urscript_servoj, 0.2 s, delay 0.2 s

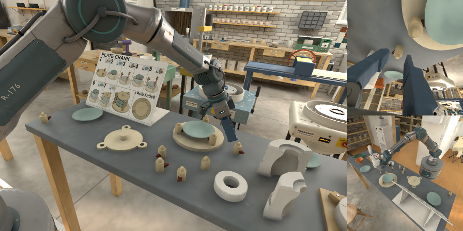R joints 29 43 77 -27 40 61, 642 -429 940, 18 -43 -88, 95 32 4, 38. Torso joints 118. Base. Camera -14 -467 1316, 82 34 -46, 41 -91 6
servoj([0.5091, 0.7542, 1.3479, -0.4736, 0.7000, 1.0597])
rq_move(146)
set_torso([0.118])
set_base([0.000, 0.000, 0.0000])

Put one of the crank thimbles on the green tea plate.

servoj([0.5081, 0.7926, 1.2755, -0.4595, 0.7711, 1.0217])
